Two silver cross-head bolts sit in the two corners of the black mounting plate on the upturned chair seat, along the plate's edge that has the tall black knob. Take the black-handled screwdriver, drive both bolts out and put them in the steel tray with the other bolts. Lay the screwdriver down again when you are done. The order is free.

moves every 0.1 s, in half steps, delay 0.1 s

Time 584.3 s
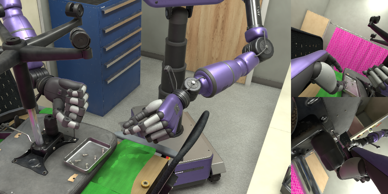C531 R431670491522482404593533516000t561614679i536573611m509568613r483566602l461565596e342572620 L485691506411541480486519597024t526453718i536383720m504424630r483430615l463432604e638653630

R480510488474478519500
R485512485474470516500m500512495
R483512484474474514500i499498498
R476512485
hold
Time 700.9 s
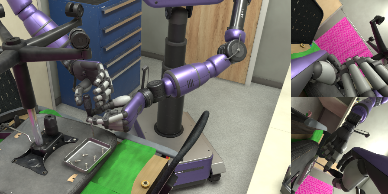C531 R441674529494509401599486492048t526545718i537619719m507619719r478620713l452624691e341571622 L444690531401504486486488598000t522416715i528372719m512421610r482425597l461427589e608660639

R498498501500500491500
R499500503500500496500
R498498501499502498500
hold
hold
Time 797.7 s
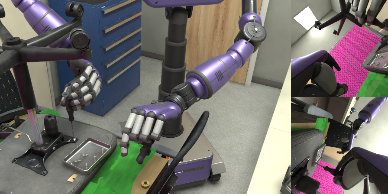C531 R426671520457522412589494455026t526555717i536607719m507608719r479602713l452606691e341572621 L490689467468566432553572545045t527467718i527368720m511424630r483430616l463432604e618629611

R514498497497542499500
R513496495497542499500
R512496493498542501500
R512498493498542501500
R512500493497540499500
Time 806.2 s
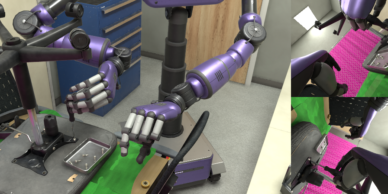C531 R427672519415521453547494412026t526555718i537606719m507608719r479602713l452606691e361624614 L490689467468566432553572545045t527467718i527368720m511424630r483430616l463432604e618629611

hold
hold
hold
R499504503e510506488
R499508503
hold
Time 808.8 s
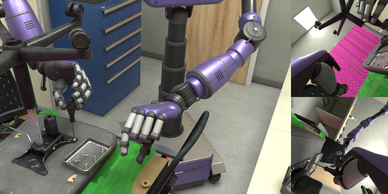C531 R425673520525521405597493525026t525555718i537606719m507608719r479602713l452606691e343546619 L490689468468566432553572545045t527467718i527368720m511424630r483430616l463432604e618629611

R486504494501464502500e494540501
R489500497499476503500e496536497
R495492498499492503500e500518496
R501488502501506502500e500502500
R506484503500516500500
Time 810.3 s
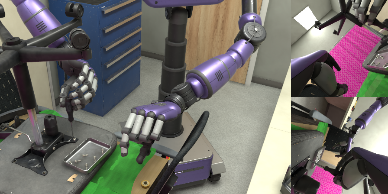C531 R425671520471522407595495469026t526555718i537606719m507608719r479602713l452606691e341561621 L490689468468566432553572545045t527467718i527368720m511424630r483430616l463432604e618629610

R517498498499542498500
R516496496497542499500
R514496497497542499500
R513496495497540499500
R512498493496538500500
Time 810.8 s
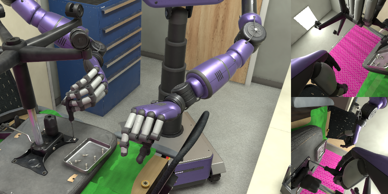C531 R426671520435522427574495433026t526555718i537606719m507608719r479602713l452606691e346597619 L490689467468566432553572545045t527467718i527368720m511424630r483430616l463432604e618629611

R511498494496540500500
R511500494497538499500
R509502495498532501500
R506502499
R501502502
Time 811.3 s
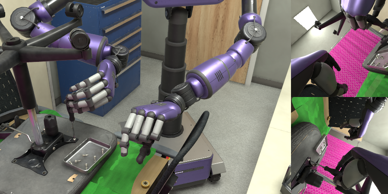C531 R427672519415522453547495412026t526555718i537606719m507608719r479602713l452606691e361625615 L491689467468566432553572545045t527467718i527368720m511424630r483430616l463432604e618629611

hold
hold
hold
hold
R499498503
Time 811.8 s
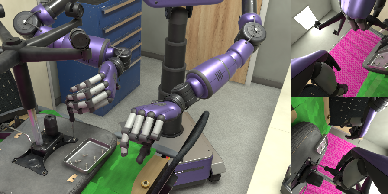C531 R427672519415521452548494412026t526555718i537606719m507608719r479602713l452606691e360625615 L490689467468566432553572545045t527467718i527368720m511424630r483430616l463432604e618629611

R500500500
R500502500
R498504501
R499502503
hold
hold
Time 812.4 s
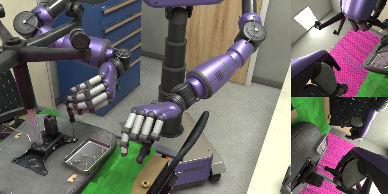C531 R427673519415521452548494412026t526555718i537606719m507608719r479602713l452606691e361625615 L490689467468566432553572545045t527467718i527368720m511424630r483430616l463432604e618629611

hold
R496502505500488500500
R493504508500474500500
R490504512499464498500
R489504513499460498500
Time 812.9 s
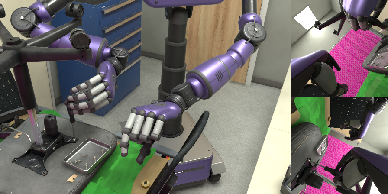C531 R427673519421521442558494419026t526555718i537606719m507608719r479602713l452606691e353613618 L490689467468566432553572545045t527467718i527368720m511424630r483430616l463432604e618629611

R486502512500456500500t505528491
R486502512503456501500
R483502511502454499500
R482502509502452499500
R480502506502450499500
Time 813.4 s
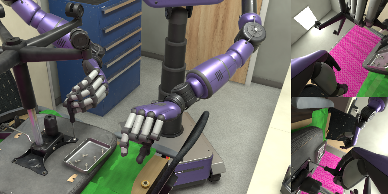C531 R427673520452520415586493450026t526555718i537606719m507608719r479602713l452606691e341574621 L490689467468566432553572545045t527467718i527368720m511424630r483430616l463432604e618629610

R480502504503452501500
R478502505501452502500
R479502502501452502500
R478502501501452502500
R478502498503454501500e508474489
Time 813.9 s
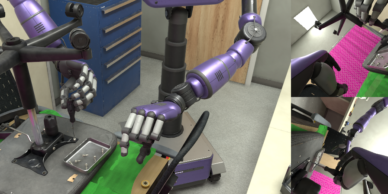C531 R426673520497520402600493496026t526555718i537606719m507608719r479602713l452606691e342549621 L490689468468566432553572545045t527467718i527368720m511424630r483430616l463432604e618629611

R482502496501454502500e505494488
R483502493501456502500e502512490
R483504493501458502500e500526491
R486504494501464502500e497536495
R489500497501474502500
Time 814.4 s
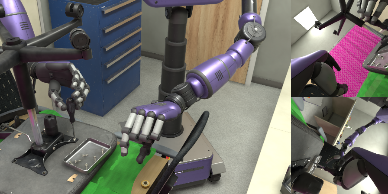C531 R424673520541521411591493540026t526555718i537606719m507608719r479602713l452606691e344548618 L490689468468566432553572545045t527467718i527368720m511424630r483430616l463432604e618629611

R494492497
R500488500500504500500
R507486505498516501500
R508488507498526501500
R512492510500538500500
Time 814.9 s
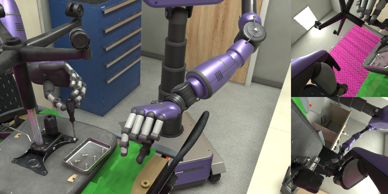C531 R424671519542521412591494542026t527555718i537607719m507608719r479602713l452606691e344545618 L490689467468566432553572545045t527467718i527368720m511424630r483430616l463432604e618629611

R515496510499546498500
R517498511499548498500
R517498511500548500500
R518498508500546500500
R518498508499546498500
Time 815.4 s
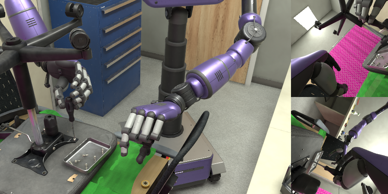C531 R425671519499521402600495498026t527555718i537607719m507608719r479602713l452606691e342547621 L490689467468566432553572545045t527467718i527368720m511424630r483430616l463432604e618629611

R519496506499546498500
R520498503499546498500
R518496500499544498500
R515498499499542498500
R514498497498540496500
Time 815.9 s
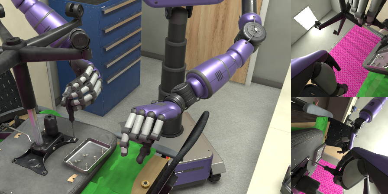C531 R426671520456522413588495454026t527555718i537607719m507608719r479602713l452606691e341573621 L490689467468566432553572545045t527467718i527368720m511424630r483430616l463432604e618629611

R514498497497540499500
R513496495497538499500
R513498495497538499500
R511496494497538499500
R511500494498538501500
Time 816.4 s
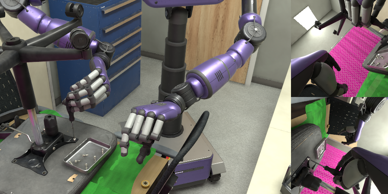C531 R427671519426522436564494424026t527555718i537607719m507608719r479602713l452606691e351610618 L490689467468566432553572545045t527467718i527368720m511424630r483430616l463432604e618629611

R510502493498534501500
R507502496496522502500t502528491
R504502503
R500500504
hold
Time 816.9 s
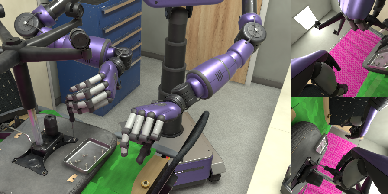C531 R428672519414521453547494412026t527555718i537607719m507608719r479602713l452606691e361627616 L490689467468566432553572545045t527467718i527368720m511424630r483430616l463432604e618629611

hold
hold
hold
R498498505
R499498507
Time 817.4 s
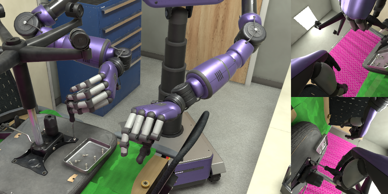C531 R427672519415521452548494412026t527555718i537607719m507608719r479602713l452606691e361626616 L490689467468566432553572545045t527467718i527368720m511424630r483430616l463432604e618629611

hold
hold
hold
R497498504
R497500504
R500502504
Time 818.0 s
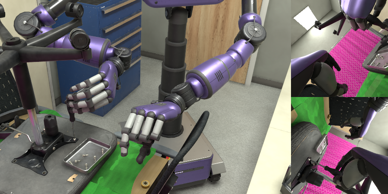C531 R427672520415521452548494412026t527555718i537607719m507608719r479602713l452606691e360626617 L490689467468566432553572545045t527467718i527368720m511424630r483430616l463432604e618629611

R499504503
R499504503
hold
hold
hold
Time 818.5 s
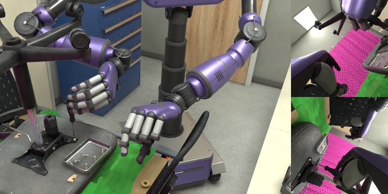C531 R427673520415521452548494412026t527555718i537607719m507608719r479602713l452606691e361627617 L490689467468566432553572545045t527467718i527368720m511424630r483430616l463432604e618629611

R499500503500498500500
R496502505500488500500
R493504508500476500500
R488504511500464500500
R486502512502458499500
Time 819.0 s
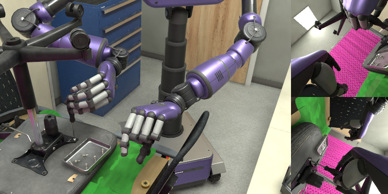C531 R427673520421520442558493418026t526555718i537607719m507608719r479602713l452606691e353614619 L490689467468566432553572545045t527467718i527368720m511424630r483430616l463432604e618629611

R485502510502456499500
R485502510502458499500
R482502509502458499500
R481502508502454499500
R480502506503452501500
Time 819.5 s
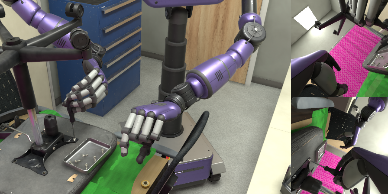C531 R426673520451520415585493448026t526555718i537607719m507608719r479602713l452606691e341575621 L490689467468566432553572545045t527467718i527368720m511424630r483430616l463432604e618629611

R480502504503452501500
R479502502503452501500
R478502501501452502500
R477502499501452502500
R478502496501454502500
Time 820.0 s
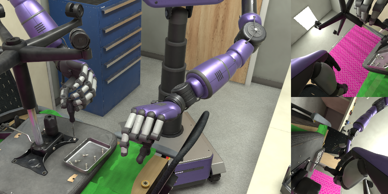C531 R425673521496520402600493494026t526555718i537607719m507608719r479602713l452606691e342549620 L490689467468566432553572545045t527467718i527368720m511424630r483430616l463432604e618629611

R478502493501456502500
R482502492501456502500
R485502492501456502500
R485502492501462502500
R487502493501472502500
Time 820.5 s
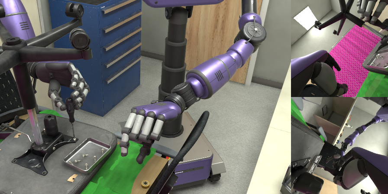C531 R424673520539521410592493539026t526555718i537607719m507608719r479602713l452606691e343548618 L490689468468566432553572545045t527467718i527368720m511424630r483430616l463432604e618629611

R494494497499488503500
R500486500499502503500
R505484504499514503500
R508488507498522501500
R512494510500536500500
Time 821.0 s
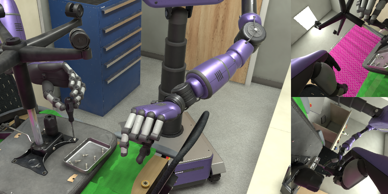C531 R423671519543521412590494543026t527555718i537607719m507608719r479602713l452606691e344545618 L490689467468566432553572545045t527467718i527368720m511424630r483430616l463432604e618629611

R515498510500546500500
R518496513499548498500
R518496513499546498500
R518498508499546498500
R519498506499546498500
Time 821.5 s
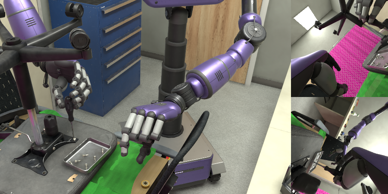C531 R424671519501521402600494500026t527555718i537607719m507608719r479602713l452606691e342547621 L490689467468566432553572545045t527467718i527368720m511424630r483430616l463432604e618629611

R522496507499546498500
R521496505499546498500
R519498501499546498500
R516498500499542498500
R517496498499540498500
